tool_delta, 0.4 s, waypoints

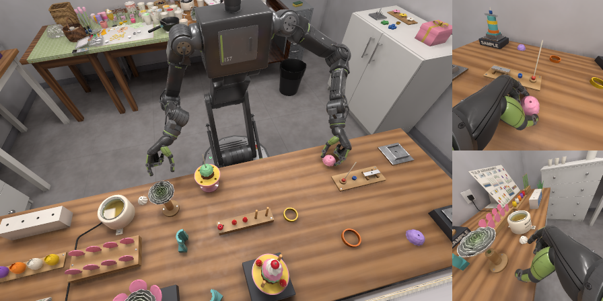R -293 724 478, 13 71 -69, -98 0 -19, 45, tips 15 6 124, 15 88 125, 6 44 74, -10 40 66, -22 39 60. L 398 792 555, -49 73 -47, -69 0 73, 29, tips 15 -15 124, 15 -75 125, 7 -43 66, -10 -40 59, -21 -39 53. Base. Camera 820, -4 79 62, 100 6 0

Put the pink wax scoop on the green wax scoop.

R500500500500500500501t500500500i500500500m500500500r500500500l500500500 L573539503498499502485t501485498i502515497m500499497r500499499l500499499 B500500500
